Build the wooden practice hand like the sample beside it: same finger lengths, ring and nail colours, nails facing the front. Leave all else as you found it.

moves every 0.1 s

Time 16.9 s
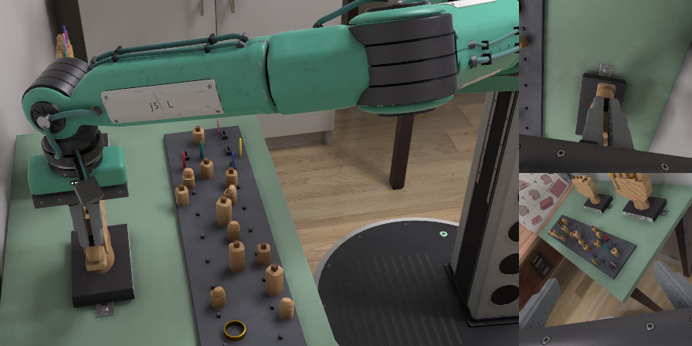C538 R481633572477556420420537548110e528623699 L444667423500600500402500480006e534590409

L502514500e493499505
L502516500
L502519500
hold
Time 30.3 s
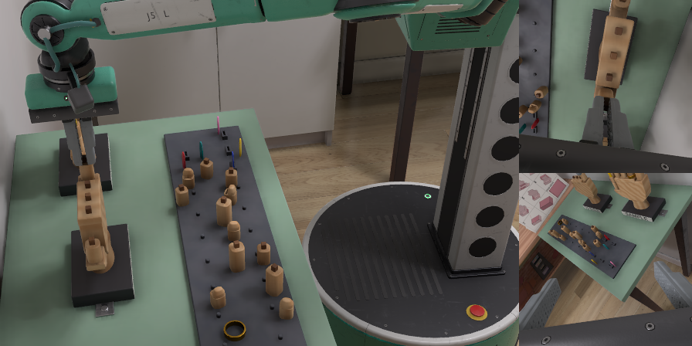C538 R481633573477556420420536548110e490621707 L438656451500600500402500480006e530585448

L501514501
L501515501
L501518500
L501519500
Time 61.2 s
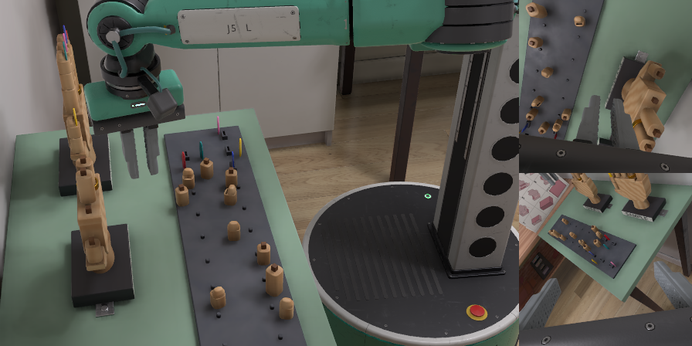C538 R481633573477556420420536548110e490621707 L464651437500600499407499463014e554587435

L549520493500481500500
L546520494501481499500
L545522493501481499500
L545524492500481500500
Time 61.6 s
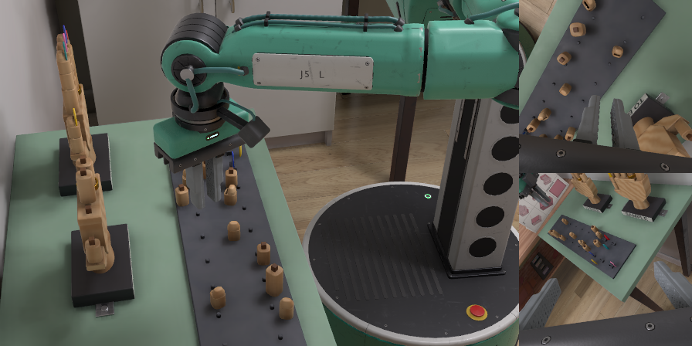C538 R480633573477556420420536548110e490621707 L483661434500600500421500438014e574600427

L545528491500482500500
L544530491500485499500
L537530492500489499500
L529528494500493499500e524544503
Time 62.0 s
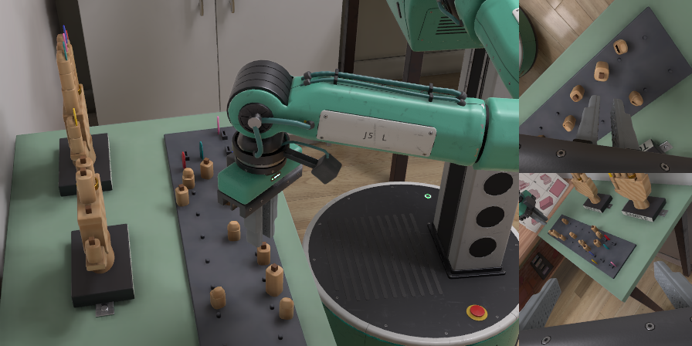C538 R481633572477556420420536548110e490621707 L500674431500600501435501424014e591625424

L518521497e514525503
L509513499499499500500e508507501
L504506500e502499500
Le499498500
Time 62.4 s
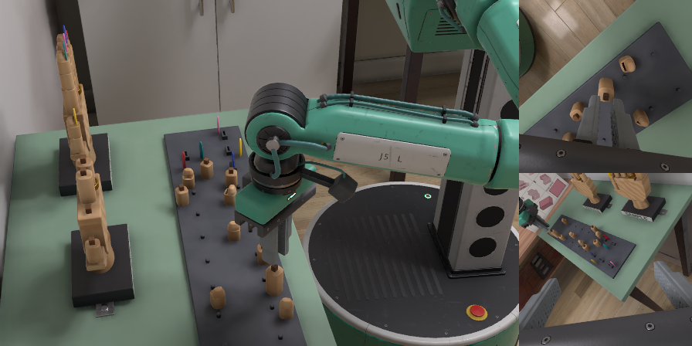C538 R480633573477556420421537548110e490621707 L504680430500600500437500422014e596633426

hold
hold
hold
hold
L500502501
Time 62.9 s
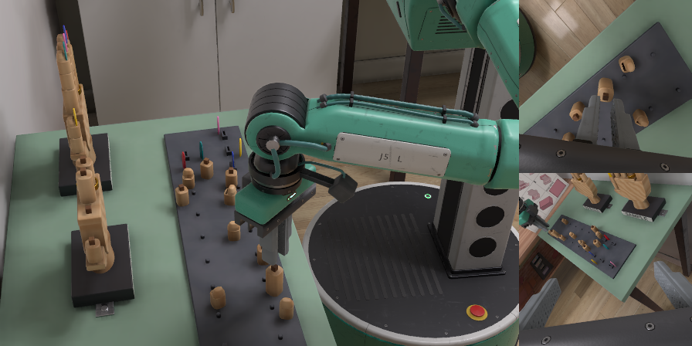C538 R480633572477556420420536548110e490621707 L504680430500600500437500423014e596633426

L501506501
L501509501
L501510501501500500500
L501509501
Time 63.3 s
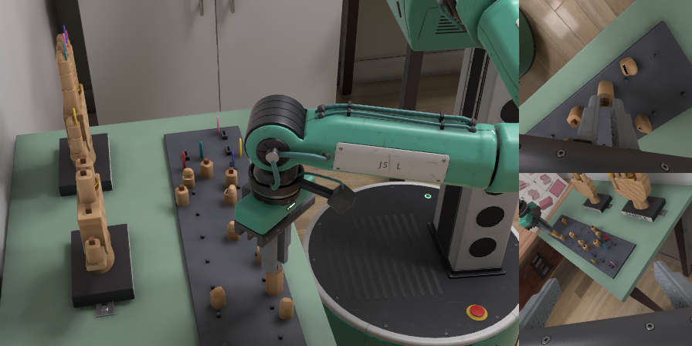C538 R480633572477556420420536548110e490621707 L504684430501600501437501422014e596633426

L501507501500500500500
L501503501
L501501501
hold
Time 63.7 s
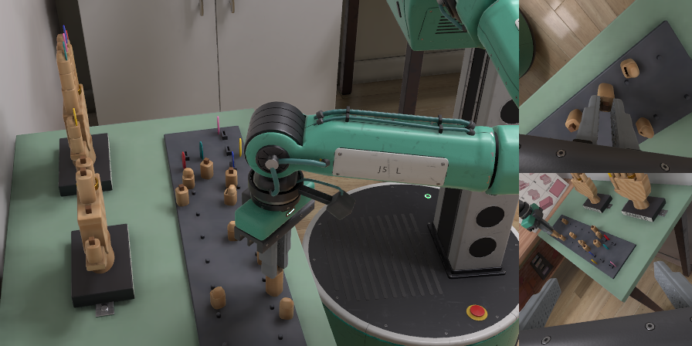C538 R480633572477556420420536548110e490621707 L504686430501600500437501423014e596633426

L501499501500500500486
hold
hold
hold
L501495501
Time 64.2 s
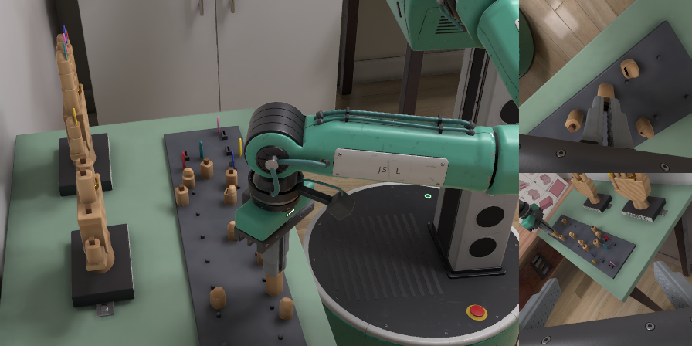C538 R480633572477556420420536548110e490621707 L504686430501600501437501422006e596633426

L501489501
L501479501
L500467501
L495458502500502500500
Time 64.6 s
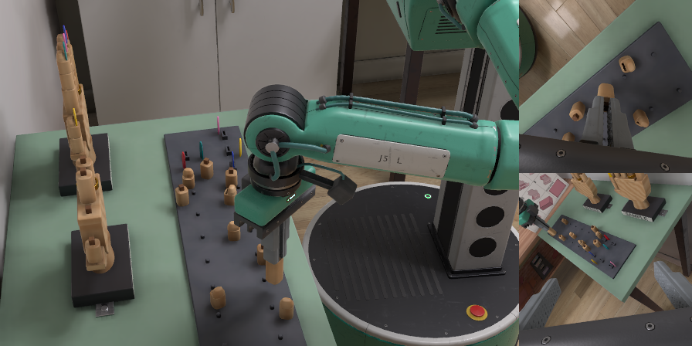C538 R480633572477556420420536548110e490621707 L504680430501600501437501422006e596632426

L486454503500506500500
L477455504499510500500
L469459504499514500500
L465464505500516500500e465444504
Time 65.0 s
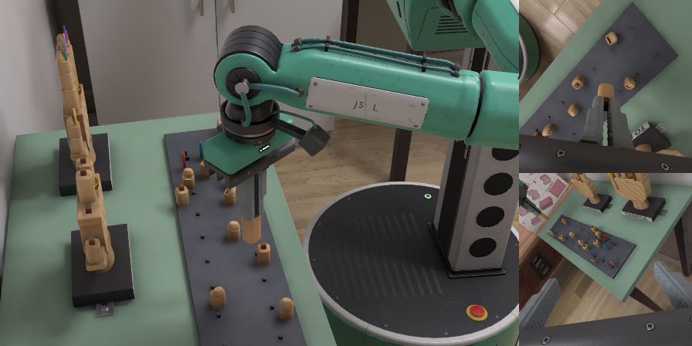C538 R480633572477556420421536549110e490621707 L494660431501600500427500432006e586614424

L464468505500517500500
L464473505500518500500
L462475504500518501500
L460477504500518501500
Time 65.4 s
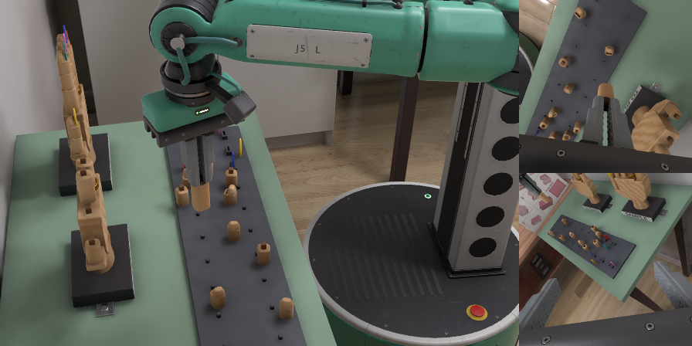C538 R480633572477556420420536549110e490621707 L477647432501600500411501454006e570594429

L457478504500517501500
L455479504499515501500
L453482503499513501500
L455486502500509500500
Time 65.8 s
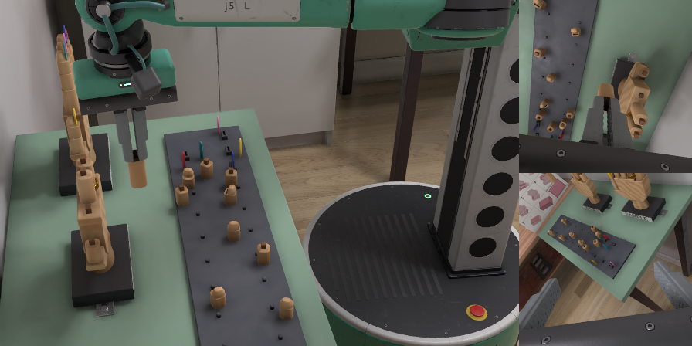C538 R480633573477556420420536549110e490621707 L457639432500600500403500475006e550583438

L460492501500504500500
L470496500
L482499499
L492499499500500501500
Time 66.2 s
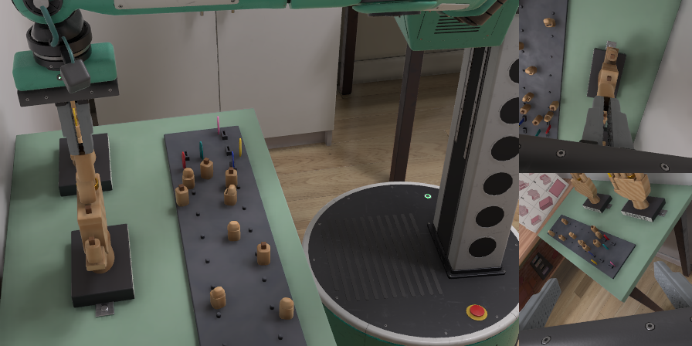C538 R480633573477556420421536549110e490621707 L443637432501600500402501479006e536582445

L498499500
hold
hold
L501505501
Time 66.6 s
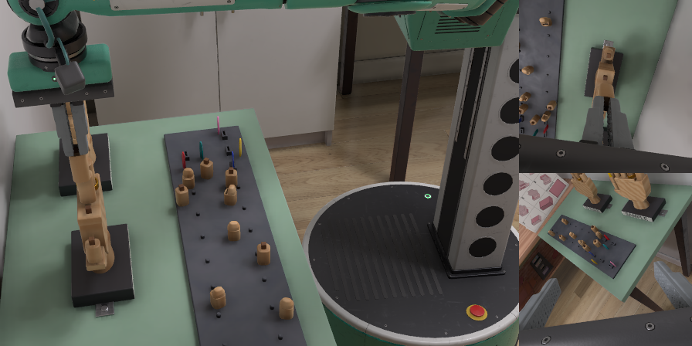C538 R480633573477556420420536548110e490621707 L442637432500600500402500479006e535582446

L502511500
L502516500
L501518500
L501518501
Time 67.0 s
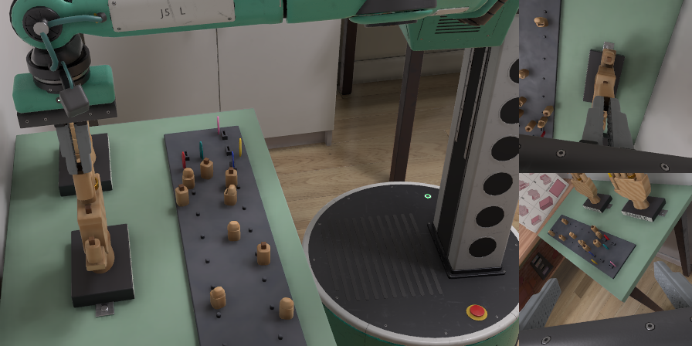C538 R480633573477556420420536549110e490621707 L443644431500600500402500479006e535585445

L501515501
L502510501
L502507501
L501507501
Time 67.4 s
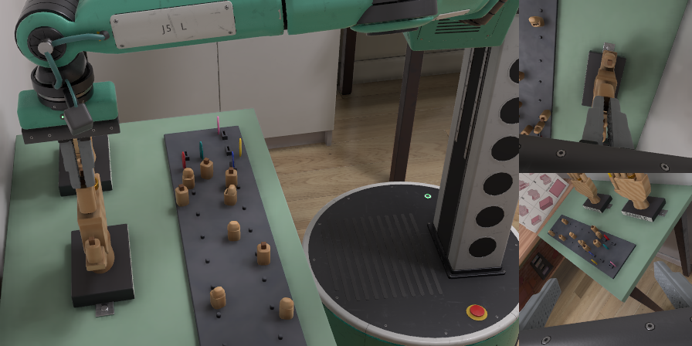C538 R480633573477556420420536548110e490621707 L443650431500600500402500479006e535586444

L501508501
L501511501
L501514501
L501515501
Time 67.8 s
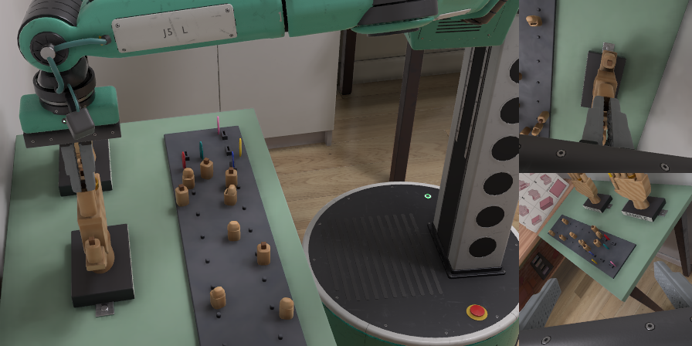C538 R481633573477556420420536548110e490621707 L443651432500600499402499479006e535587444

L501518501
hold
hold
L501513500
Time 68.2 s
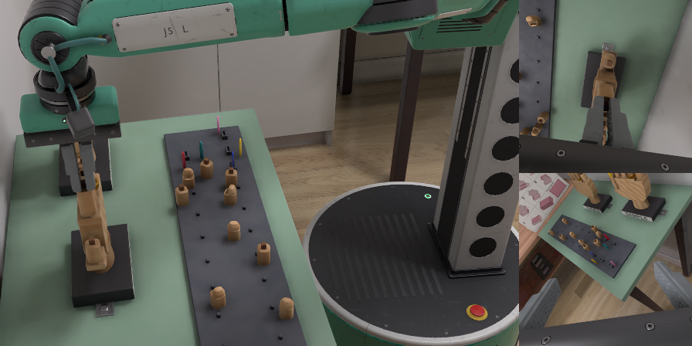C538 R481633573477556420420536548110e490621707 L443651432500600499402499479006e534587444

L501508500
L501504500
L501500500
hold
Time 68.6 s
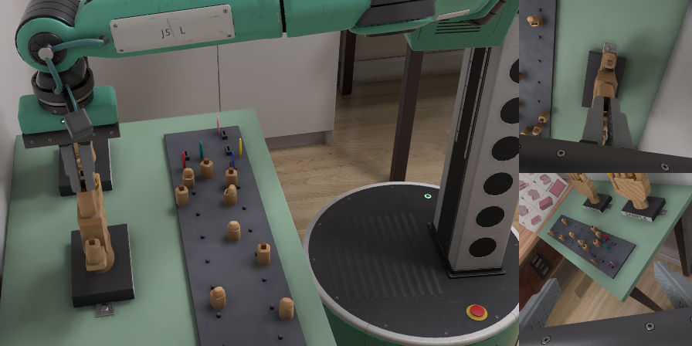C538 R480633573477556420421536549110e490621707 L443651432501600500402501479006e534587444

L501500501
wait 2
L501499501
L501498501500500500514
hold
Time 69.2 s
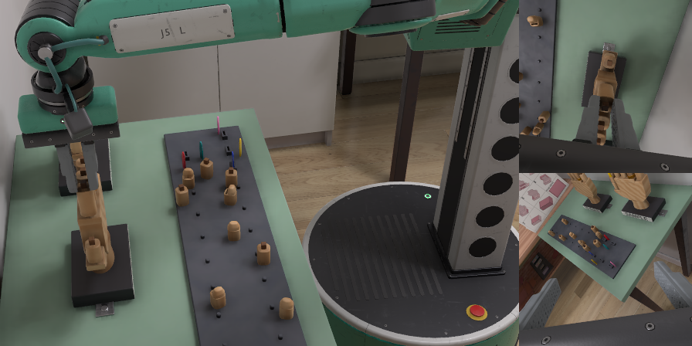C538 R480633573477556420420536548110e490621707 L443651432501600499402500479020e535587444

hold
hold
hold
L501493501
L503489501
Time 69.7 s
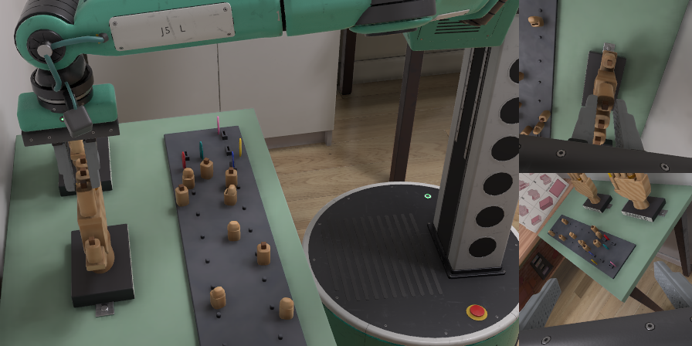C538 R480633572477556420420536548110e490621707 L443650431501600500402500479020e535587444

L509487501
L518489501500498500500
L530496499500493500500
L541505496499488500500
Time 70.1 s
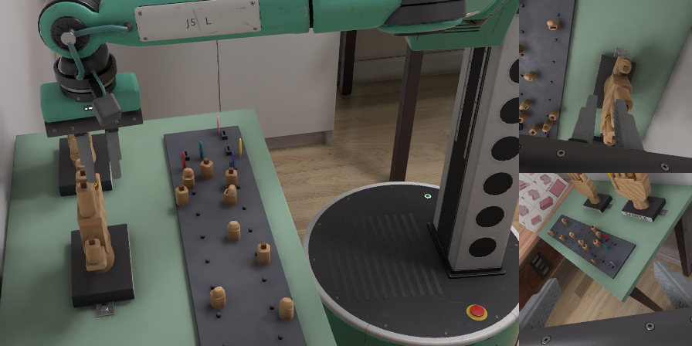C538 R480633573477556420420536548110e490621707 L450647431500600500403500475020e543585440

L546512494500481500500e542514477
L547516492500476500500e542519478
L547519491500472500500e542520481
L546521491500469500500e541523483
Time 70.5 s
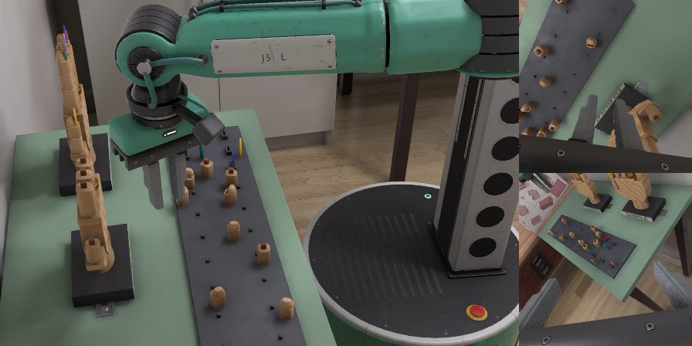C538 R480633572477556420420536548110e490621707 L472655428500600499421500439020e563592431

L545523491501466499500e540529485
L544524490501466499500e539537487
L543525489500467500500e539542490
L542527489500470500500e538550493
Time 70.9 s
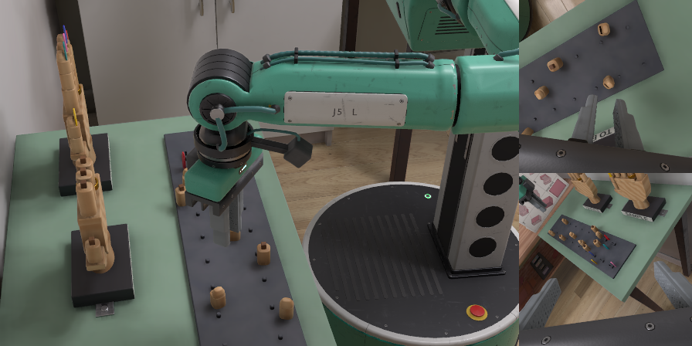C538 R481633572477556420420536548110e490621707 L491667424500600500459500409020e582609425

L540528490500474500500e535558497
L538529489500478499500e531555502
L531528491500485499500e524544505
L524525493500491499500
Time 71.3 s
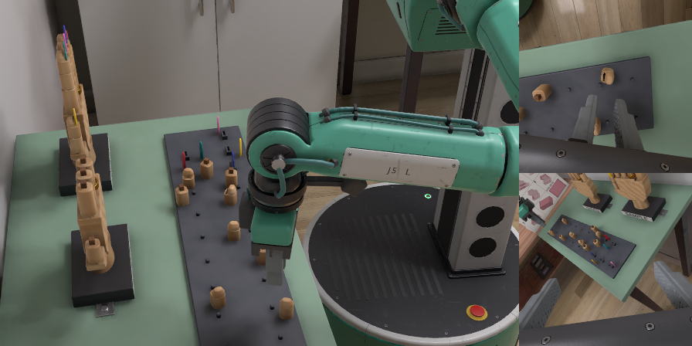C538 R481633572477556420420536548110e490621707 L505680420501600501486501401020e596633426

L514518496
L507512499499499500500
hold
L501500501
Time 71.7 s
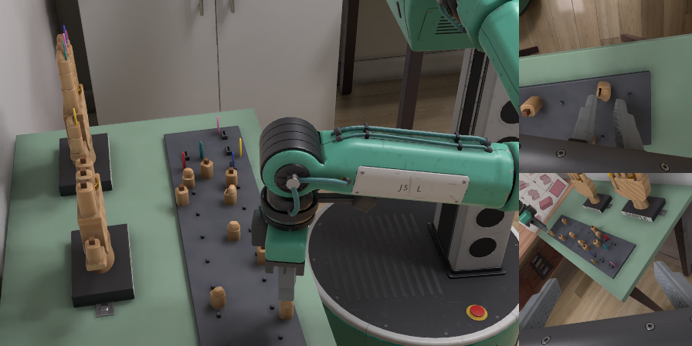C538 R480633573477556420420536549110e490621707 L508684419501600500489500401020e599640427

hold
hold
L501503501
L501507501
L502510500
